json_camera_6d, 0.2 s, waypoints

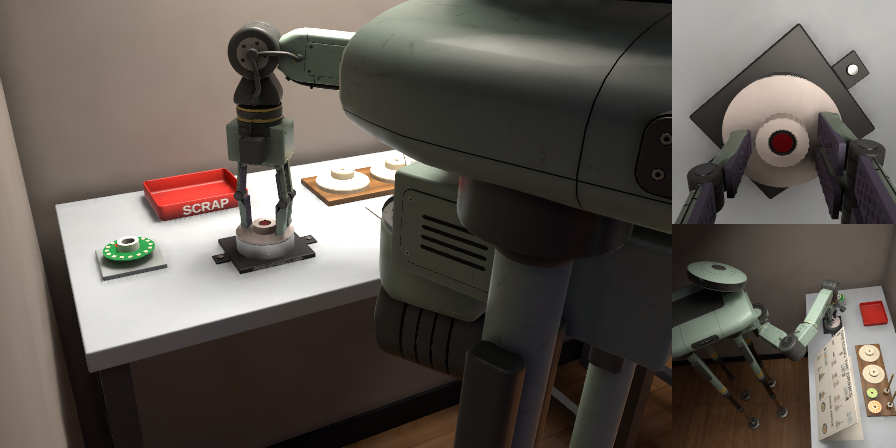R -107 -11 923, -1 90 43, 98 10 -19, 46. Base. Camera 446, 1 -90 -43
{"arm": {"position": [-0.107, -0.011, 0.923], "rotation": [0.218, -0.422, 0.880, 0.976, 0.101, -0.193], "gripper": 0.046}, "base": [0.000, 0.000, 0.000]}

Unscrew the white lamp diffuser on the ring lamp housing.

{"arm": {"position": [-0.107, -0.011, 0.923], "rotation": [0.370, -0.402, 0.837, 0.929, 0.166, -0.331], "gripper": 0.006}, "base": [0.000, 0.000, 0.000]}
